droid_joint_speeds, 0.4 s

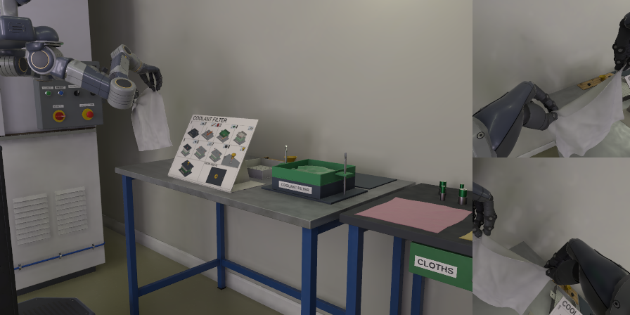R joints 43 67 -65 108 33 -71 37, 585 -133 1246, 42 6 -91, 88 23 42, 0, tips 13 43 124, 22 47 125, 3 49 127, -13 47 122, -27 49 109. L joints 43 84 -95 104 28 -44 93, 585 48 1190, 34 -44 -83, -93 0 -37, 0, tips 13 -39 124, 22 -51 126, 9 -54 127, -13 -47 122, -28 -49 109. Torso joints 737. Base. Camera -513 -1880 1270, 67 72 -17, 73 -68 -1

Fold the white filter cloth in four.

[-0.23, 0.17, -0.03, -0.11, -0.15, -0.18, 0.09, 1.00, 0.000, 0.000, 0.000, 0.000, 0.000, 0.000, 0.000, 0.000, 0.000, 0.000, 0.000, 0.000, 0.000, 0.000, 0.000, 0.06, -0.41, 0.01, -0.18, -0.22, 0.29, 0.21, 1.00, 0.000, 0.000, 0.000, 0.000, 0.000, 0.000, 0.000, 0.000, 0.000, 0.000, 0.000, 0.000, 0.000, 0.000, 0.000, 0.001, 0.000, 0.000, 0.000]
